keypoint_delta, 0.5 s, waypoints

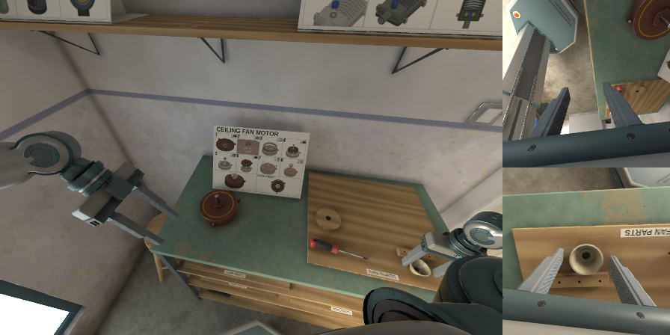R 570 686 220, -1 100 0, -92 -1 38, 80. L -212 431 230, 55 82 -11, 21 0 98, 60. Base. Camera 1588, 0 70 71, 100 0 0

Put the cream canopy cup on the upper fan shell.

R500510500500500500500500500 L499500500501499499500499499 B500500500
